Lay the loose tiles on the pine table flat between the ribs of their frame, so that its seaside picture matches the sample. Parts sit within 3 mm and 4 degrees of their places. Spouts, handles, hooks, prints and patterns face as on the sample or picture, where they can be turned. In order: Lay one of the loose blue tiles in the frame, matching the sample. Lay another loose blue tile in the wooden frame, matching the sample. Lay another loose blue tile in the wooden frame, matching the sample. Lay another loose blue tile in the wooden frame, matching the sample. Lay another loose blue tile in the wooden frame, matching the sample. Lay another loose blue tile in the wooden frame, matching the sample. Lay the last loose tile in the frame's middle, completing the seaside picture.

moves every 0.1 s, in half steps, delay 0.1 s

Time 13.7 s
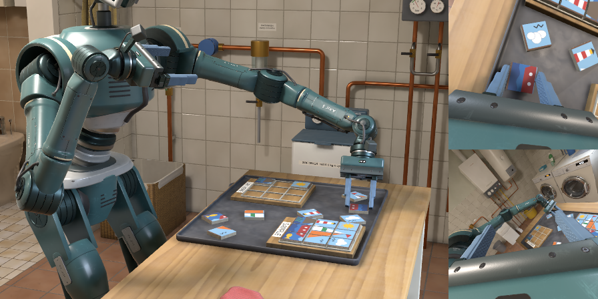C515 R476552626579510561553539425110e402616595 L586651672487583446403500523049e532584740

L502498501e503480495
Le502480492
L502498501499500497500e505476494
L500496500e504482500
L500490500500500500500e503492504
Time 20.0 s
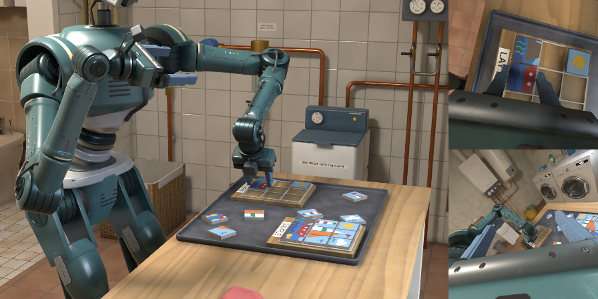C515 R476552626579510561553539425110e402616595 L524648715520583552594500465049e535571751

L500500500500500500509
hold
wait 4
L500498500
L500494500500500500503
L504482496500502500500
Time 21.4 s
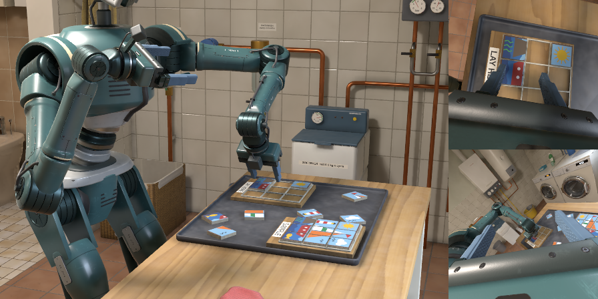C515 R476552626579510561553539425110e402616595 L529643711524582552591500458061e535568747

L583498416510540494500e491492424
L583500414509540491500e489490429
L582500413507542490500e486492435
L582500413507542490500
L582498413507542490500
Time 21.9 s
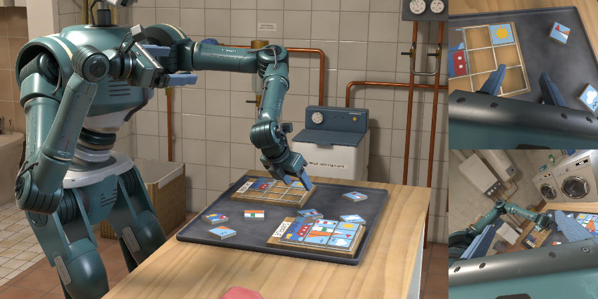C515 R476552626579510560553539425110e402616595 L551642687548574546569500428061e533566728

L581500415506540487500
L582502413506542487500
L581506415504542488500
L572508424503538490500e480518456
L559508436503532490500e480516461
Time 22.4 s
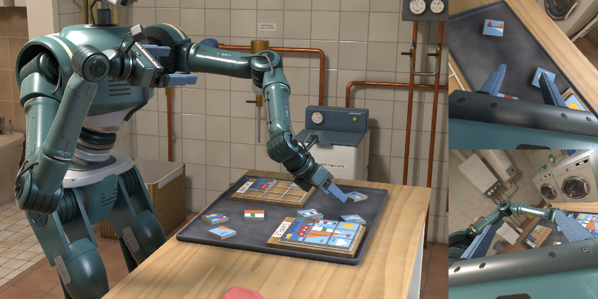C515 R476552626579510560553539425110e402616596 L572641665569566529539500408061e528569714

L540506455501522494500
L521504477499512497500
L508502493
L503502499
hold
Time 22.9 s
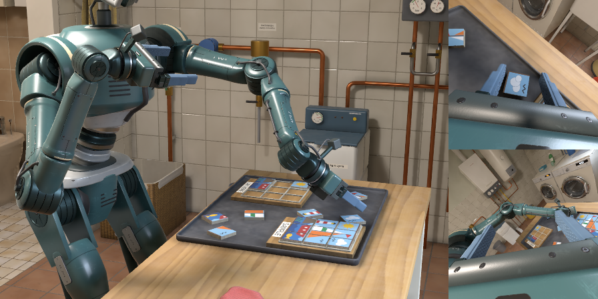C515 R476552626579510561553539425110e402616595 L581643655576563518523500403061e524572709

hold
L499510502
L496520503500502500500
L493528505500504500500
L495532506
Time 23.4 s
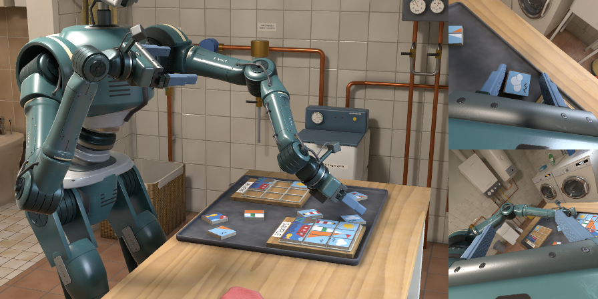C515 R476552626579510561553539425110e402616595 L581645655576563517522500403061e524573709

L496530504500502500500e498528504
L497524501e497528505
L502514501
L502506501
L498502499
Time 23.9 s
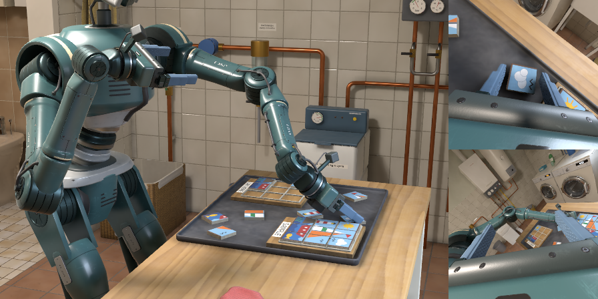C515 R476552626579510561553539425110e402616595 L581651656576563517521500402061e524579710

L498502499500500500487
hold
hold
hold
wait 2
L500494500
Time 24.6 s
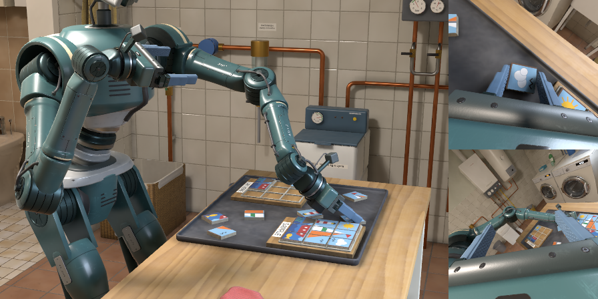C515 R476552626579510561553539425110e402616595 L580652656576563516521500402050e524579710

L500488500
L499474502500504500500
L496462504500508500500
L491460513500522500500
L483468521500538500500
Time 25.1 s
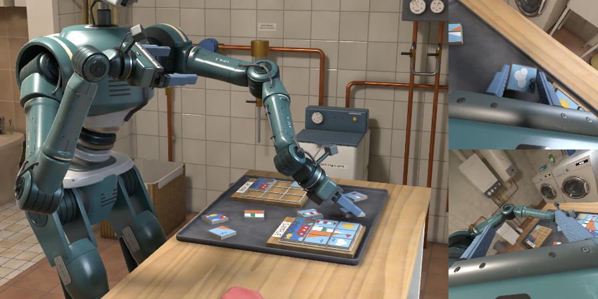C515 R476552626579510561553539425110e402616595 L580646656577562513516500401050e526575712

L475484532500552500500e540460603
L469494536500562500500e534474615
L465502538501566503500e524490626
L463500537499568502500e512500632
L462502539499568502500e501506632
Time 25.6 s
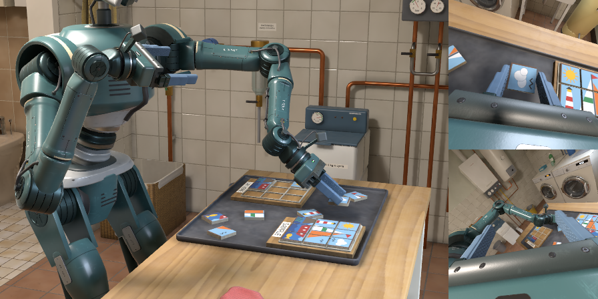C515 R476552626579510561553539425110e402616595 L572642665573563473465500406050e535566739

L462502539500568500500e490504623
L465500538500566500500e483492610
L463500537500566500500
L462502539499568502500
L462500539499568502500
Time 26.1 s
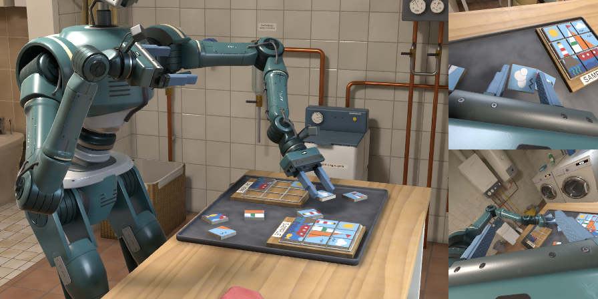C515 R476552626579510561553539425110e402616595 L562642675544562435417501444050e532565770

L464500540499566502500
L462500539499566502500
L461502541499568502500
L462504539499566502500e494512517
Re500500500 L466506537501560503500e494528513
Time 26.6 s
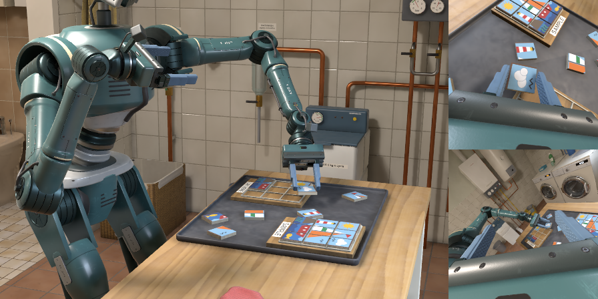C515 R476552626579510561553539425110e402616595 L553642686498562421400501503050e527561781

Re499500502 L469508534501550503500e497530505
L480506521500534500500e501520498
L490504511500518500500e501512498
Re499498502 L495500502
Le500502500
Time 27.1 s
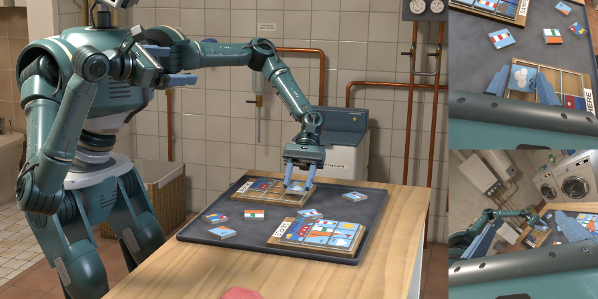C515 R476552626579510561553539425110e403616595 L547644692473562426406500534050e526567783

L500500500500500500500
hold
L501498498
L496500496
L492502494
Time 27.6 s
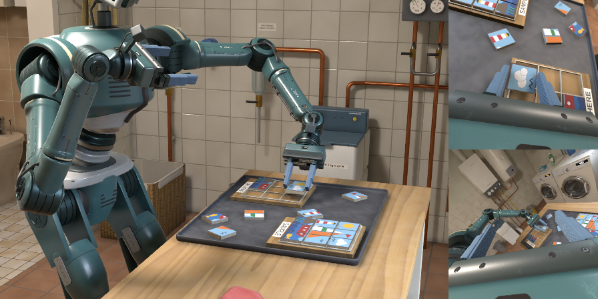C515 R476552626579510561553539425110e403616595 L547644692473562427406500535050e526567783

L488508489
L483512485
L486514488
L492516494
L496514498
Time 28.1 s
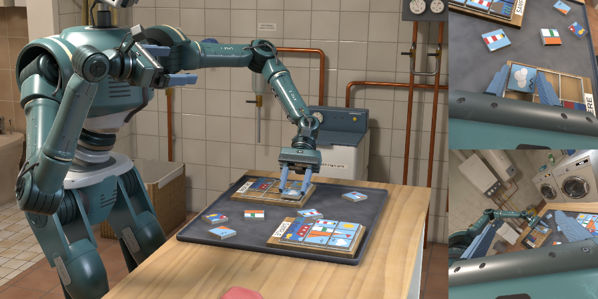C515 R476552626579510561553539425110e403616595 L544646689473562427406500535050e527568782

L498508499
L500506500
hold
hold
hold
L500502500500500500508
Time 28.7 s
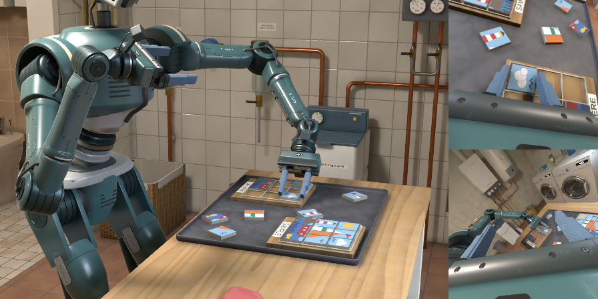C515 R476552626579510561553539425110e403616595 L544648689473562426406500535050e527569781

hold
hold
hold
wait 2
L500496500
L500490500
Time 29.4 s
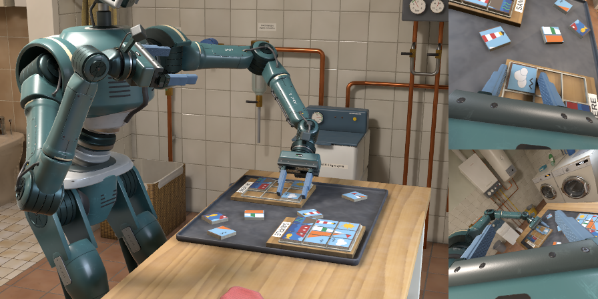C515 R476552626579510561553539425110e403616595 L544649689473562426406500535058e527569781

L496480498
L486472493502504501500
L464472478503514499500
L440476459503522499500
L416486444503530499500
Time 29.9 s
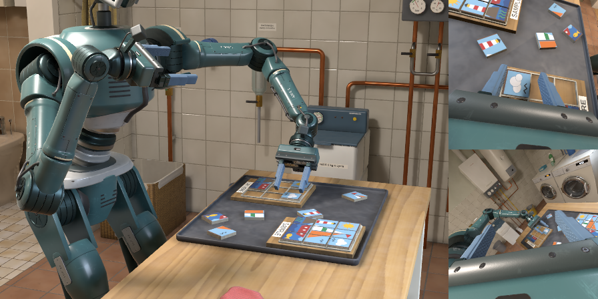C515 R476552626579510561553539425110e403616595 L540643687470563428408500539058e527566781

L402494437503534499500
L395500434504536497500
L396500432504538497500
L396502432504538497500
L398504435504536497500
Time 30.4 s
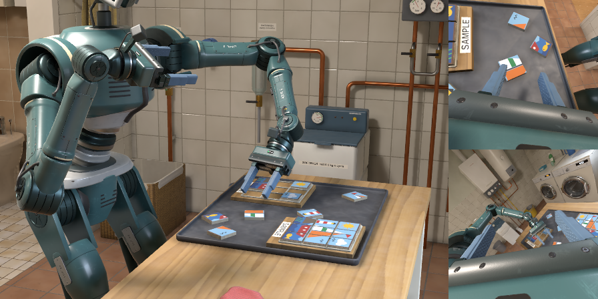C515 R476552626579510561553539425110e403616595 L517642672453565441422500562058e533564764

L406508442502532496500
L421508451501528498500
L449506468501518498500
L475504483500510500500
L492502494500504500500
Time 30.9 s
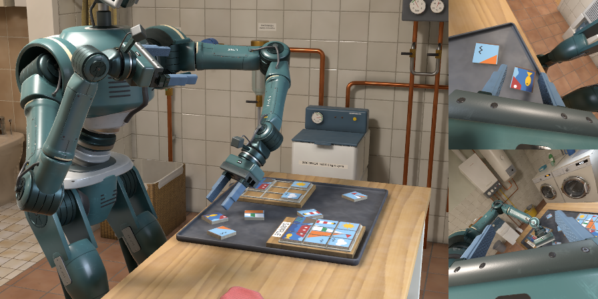C515 R476552626579510561553539425110e403616595 L493643656439568459444500583058e535565742

hold
hold
hold
L500506504
L499514506
L497524510500502500500e499510497
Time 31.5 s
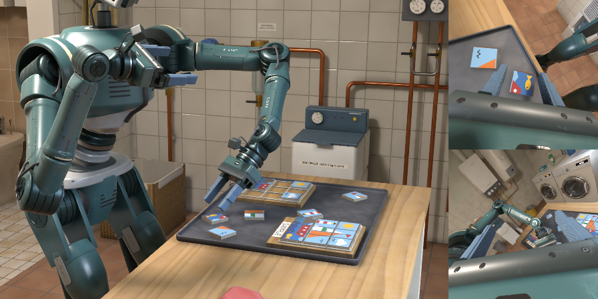C515 R476552626579510561553539425110e403616595 L491644656439568460446500584058e535566740

L499528511
L499526506500502500500
L499522502
L500514500
hold
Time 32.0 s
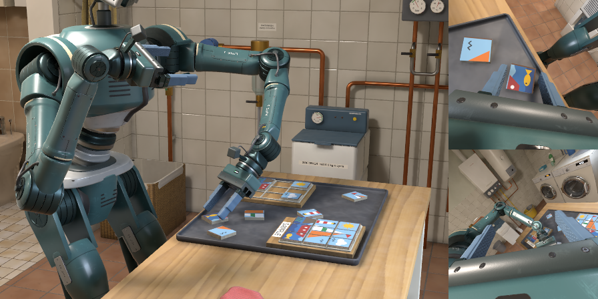C515 R476552626579510561553539425110e402616595 L491650658438568461447500585058e535570740

L500502500
L500500500500500500490
hold
hold
hold
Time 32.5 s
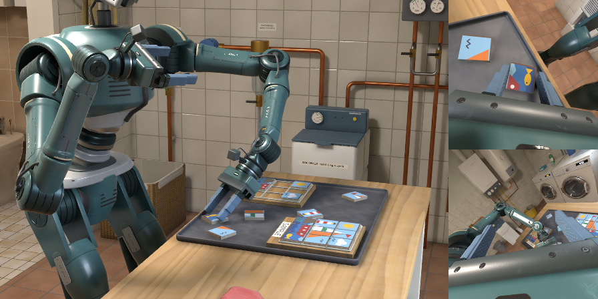C515 R476552626579510561553539425110e402616595 L491651658438568461447500585050e535570740

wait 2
L500496500
L500488500
L504474504500498500500
L509462513500494500500
L525460535500484500500
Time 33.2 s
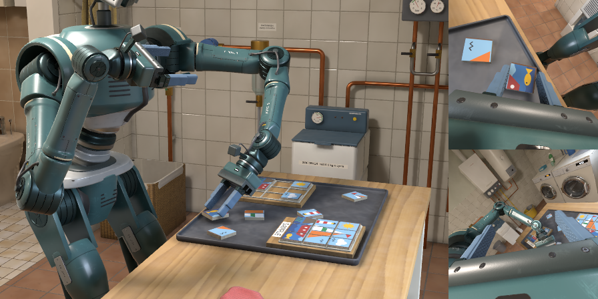C515 R476552626579510561553539425110e402616595 L492647658438568461446500584049e535568741

L542468559500472500500
L559480583500462500500
L569492598500454500500e475496648
Re500498500 L573502604500452500500e453520660
L573506604500452500500e435532651
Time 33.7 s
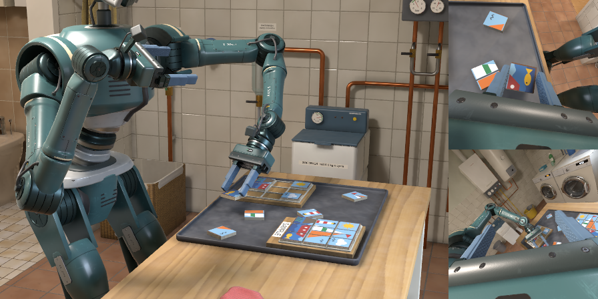C515 R476552626579510561553539425110e402616595 L506641678454568443422500563049e532562768

L566508596502458501500e433522623
L556508580502464501500e438514592
L537506552500476500500
L520504528500486500500
L509502509
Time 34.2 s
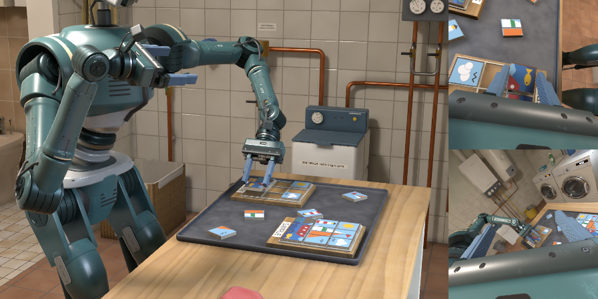C515 R476552626579510561553539425110e402616595 L519643697473568432407500536049e517567797

hold
hold
hold
L496504498
L494510499
L489514499
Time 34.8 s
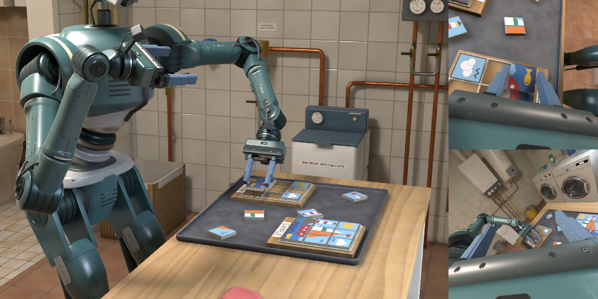C515 R476552626579510561553539425110e402616595 L520644698475568431406500534049e516567798

L489518499
L492518498
L498514499
L500508500
hold
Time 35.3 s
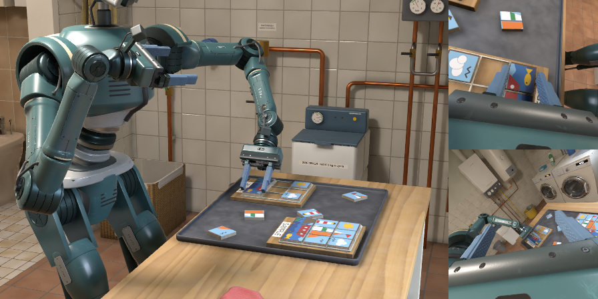C515 R476552626579510561553539425110e402616595 L518648698475568431406500534050e517568797

hold
L500500500
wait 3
L500500500500500500509
hold
hold
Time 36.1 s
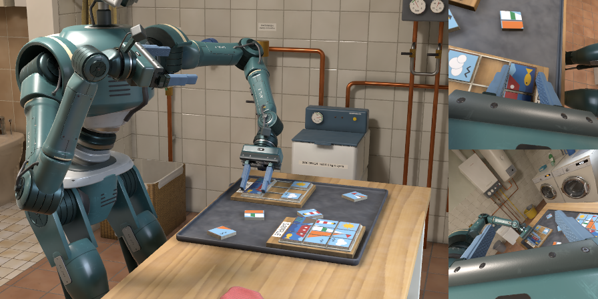C515 R476552626579510561553539425110e402616595 L518648698475568431406500534054e517568797

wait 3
L500498500
hold
L500498500
Le505492494
L498498499500500500508
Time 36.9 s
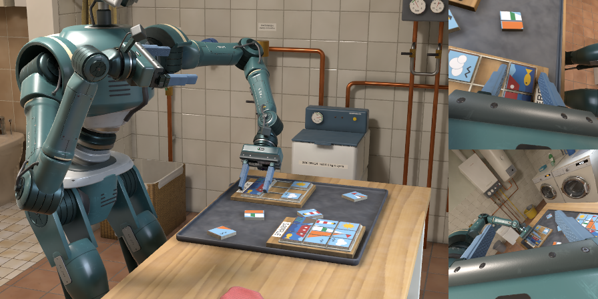C515 R476552626579510561553539425110e402616595 L518647698475568431406500534058e517568797

L498490495e507484495
L497478492500498500500e503482499
L494468472495486502500e504484497
L487468446489474504500
L483476440487472503500
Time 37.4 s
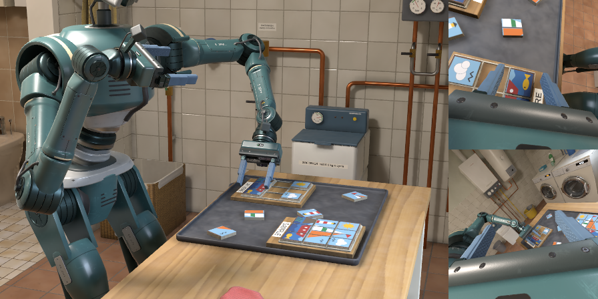C515 R476552626579510561553539425110e402616595 L518643695477567429405500530066e518564796

L486486453490478502500
L488490462491484500500
L490494466494484499500e526482453
L491498469496484500500e519498467
L493500470496482500500e517506466
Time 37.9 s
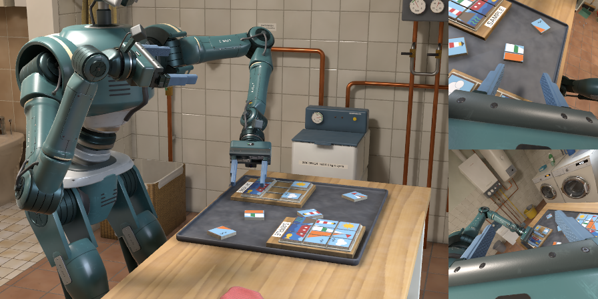C515 R476552626579510561553539425110e402616595 L514639683490560420401500512066e525559785

L489498468496484500500e517508466
L483496444494474499500e525526441
L477496412492458498500e533554403
L468500394494450499500e531582372
L466502389500446500500e518586344
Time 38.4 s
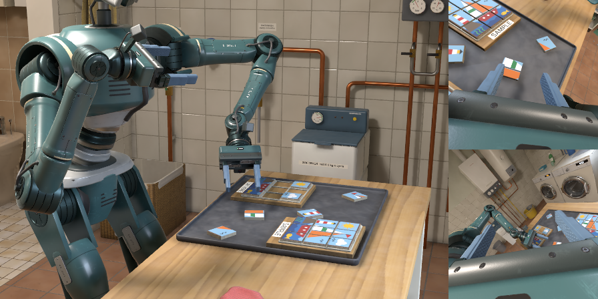C515 R476552626579510561553539425110e402616595 L510639669510556417401500488066e532564770

L466506389506446501500
L466512389510446503500
L468516399513450506500
L473518412512456508500
L481514439508468506500
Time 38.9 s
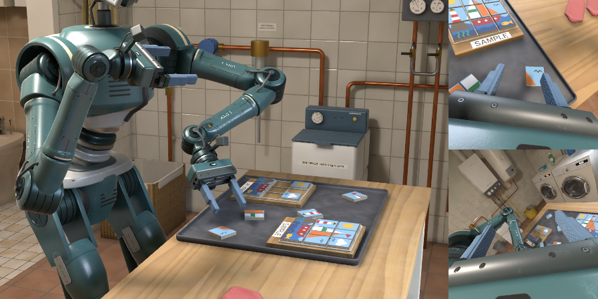C515 R476552626579510560553540425110e402616595 L501641641545561435417500444066e529583725

L488508465504482504500
L496504485501492503500
hold
hold
L499508502500502500500
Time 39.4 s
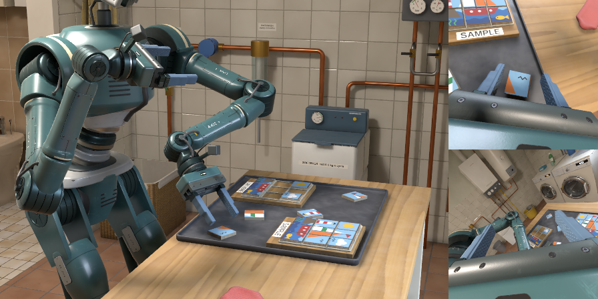C515 R476552626579510561553539425110e402616595 L499644632552566445428500431066e522588712

L498516504
L497524505500504500500
L497528505
L500526504
L499520502
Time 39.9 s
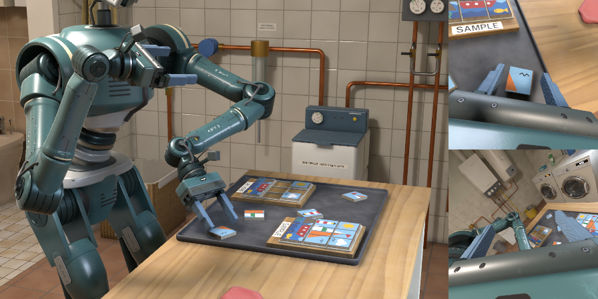C515 R476552626579510561553539425110e402616595 L498648633551566444426500432066e522590713

L499512502
L500506500
hold
L500500500
L500500500500500500482
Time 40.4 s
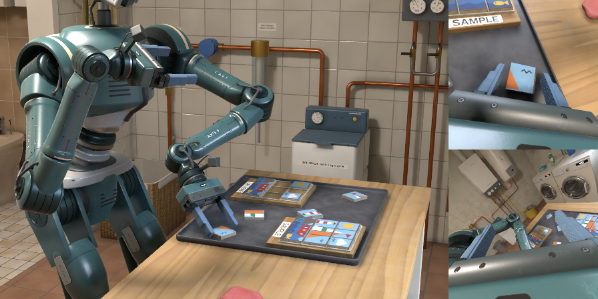C515 R476552626579510561553539425110e402616595 L498651633551566444426500432066e522591714

hold
L500500500
hold
hold
hold
L500494500
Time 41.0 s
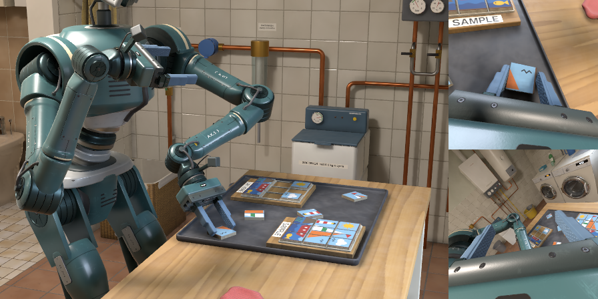C515 R476552626579510561553539425110e402616595 L498651633551566444426500432050e522591714

L500488500
L503474504
L507462513500498500500
L520460535500492500500
L536468558500486500500
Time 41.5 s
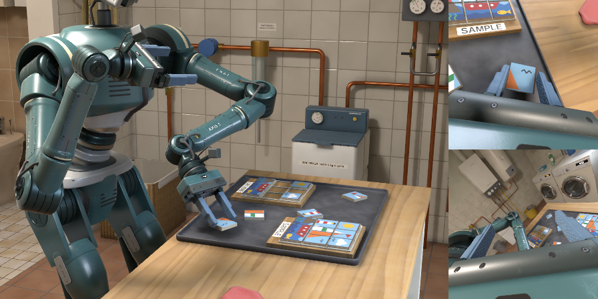C515 R476552626579510561553539425110e402616595 L499645635551566445427500432050e523589715

L547482580500482500500e529480557
L553492594501480498500
L559498601501478498500
L560500604500476500500
L558500603500476500500
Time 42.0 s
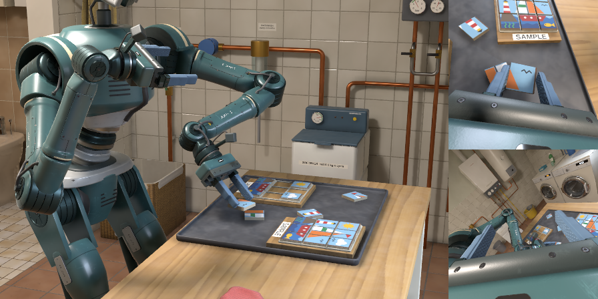C515 R476552626579510561553539425110e402616595 L512642658560565455440500420050e530584731

L558502603502476501500
L558504603502476501500
L557504600501478498500
L551506590501480498500
L542506577500482500500e491482572
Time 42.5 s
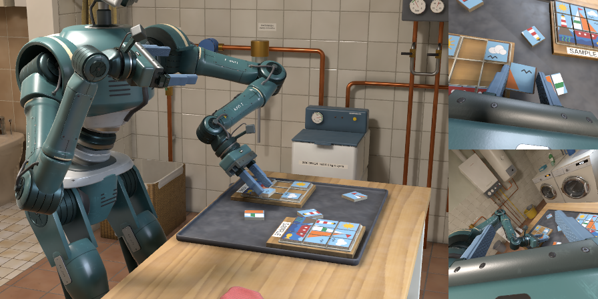C515 R476552626579510561553539425110e402616595 L528642685569566468458500409050e532581757

L528504552500488500500e493484546
L516502526
L507500508500498500500
hold
hold
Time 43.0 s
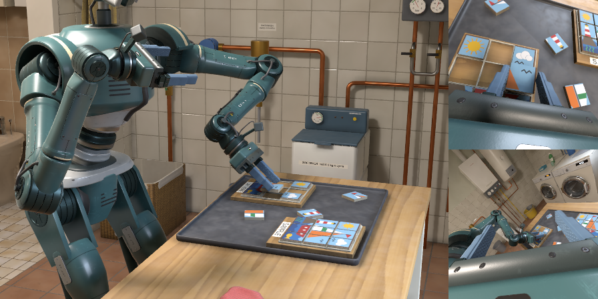C515 R476552626579510561553539425110e402616595 L533643695570566473465500406050e530578769

hold
L500506500
L500512500
L500516500500498500500
L500518500
L500516500
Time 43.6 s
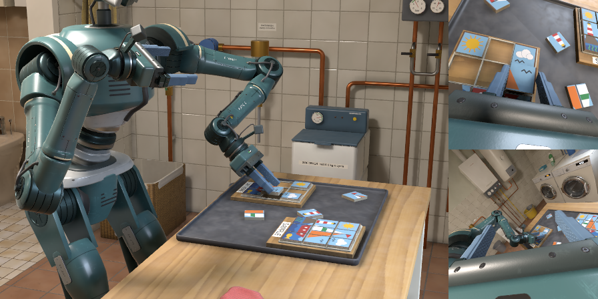C515 R476552626579510561553539425110e402616595 L533646695571566474466500406050e530579768

L500514500
L500508500
hold
hold
L500500500500500500508
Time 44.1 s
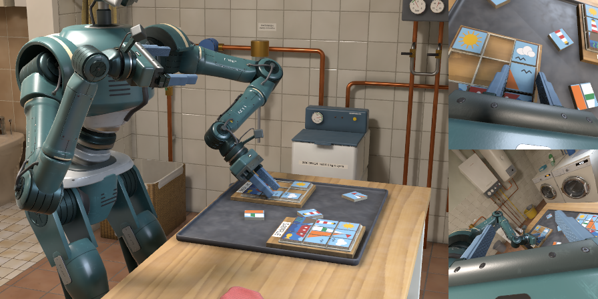C515 R476552626579510561553539425110e402616595 L533648695571566474466500406050e530581767

hold
hold
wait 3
L500498500
L500492500500500500508
L502480496500502500500
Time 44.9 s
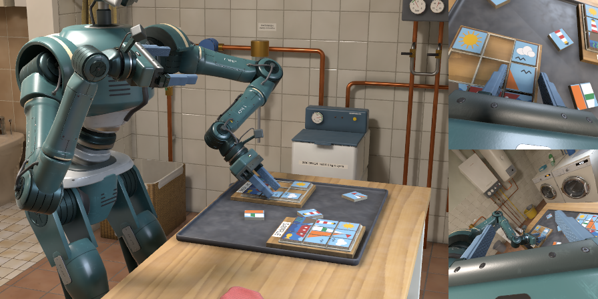C515 R476552626579510561553539425110e402616595 L533648695571566474466500406058e530581767

L507472490500508500500
L519470471500522500500
L531476455500536500500
L543486437500548500500
L550498427500558500500
